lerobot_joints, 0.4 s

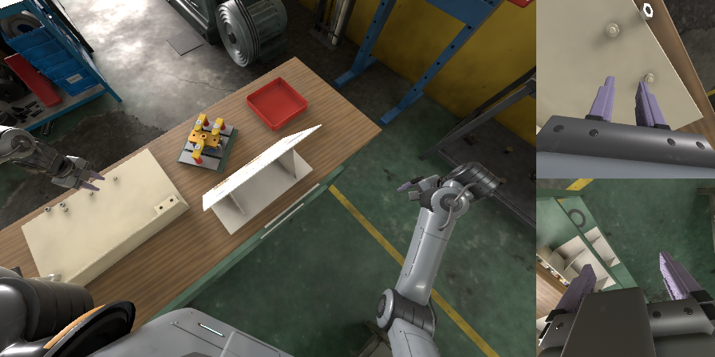R joints 25 12 -1 87 28 -115 17, 542 -360 126, 0 0 -100, -74 -67 0, 94. L joints 79 101 -111 84 -59 5 -4, 218 700 78, 0 0 -100, 98 21 0, 32. Torso joints 570. Base. Camera 212 20 777, 34 13 -93, 37 -93 0
{"right_j1.pos": 24.6, "right_j2.pos": 12.2, "right_j3.pos": -0.6, "right_j4.pos": 87.3, "right_j5.pos": 28.2, "right_j6.pos": -114.9, "right_j7.pos": 17.2, "right_grip.pos": 100, "left_j1.pos": 79.3, "left_j2.pos": 101.4, "left_j3.pos": -111.2, "left_j4.pos": 84.3, "left_j5.pos": -58.7, "left_j6.pos": 5.2, "left_j7.pos": -3.9, "left_grip.pos": 34, "t1.pos": 569.8, "forward.pos": 0.0, "left.pos": 0.0, "turn_left.pos": 0.0}

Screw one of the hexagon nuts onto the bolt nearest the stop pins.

{"right_j1.pos": 24.6, "right_j2.pos": 12.2, "right_j3.pos": -0.6, "right_j4.pos": 87.3, "right_j5.pos": 28.2, "right_j6.pos": -114.9, "right_j7.pos": 17.2, "right_grip.pos": 100, "left_j1.pos": 75.5, "left_j2.pos": 102.0, "left_j3.pos": -116.4, "left_j4.pos": 70.7, "left_j5.pos": -51.9, "left_j6.pos": 15.0, "left_j7.pos": -5.6, "left_grip.pos": 34, "t1.pos": 569.8, "forward.pos": 0.0, "left.pos": 0.0, "turn_left.pos": 0.0}
